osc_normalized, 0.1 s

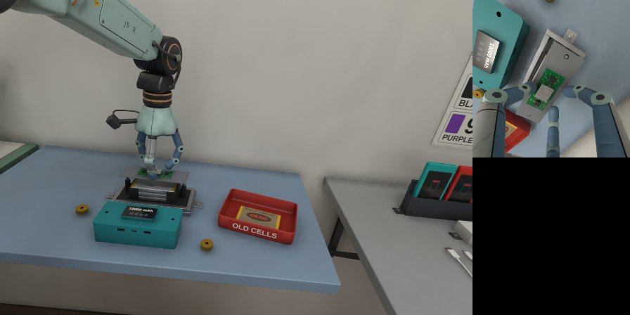R 550 -211 938, -2 0 -100, 100 -3 -2, 46, tips 0 -36 147, 22 18 145, -22 18 145. Camera -53 -348 1275, 90 -7 -44, -2 -99 12

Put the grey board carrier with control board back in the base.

[0.000, 0.001, -0.005, 0.000, 0.000, 0.000, 0.56, 0.000, 0.000, 0.000, 0.000, 0.000, 0.000, 0.000, 0.000, 0.000]
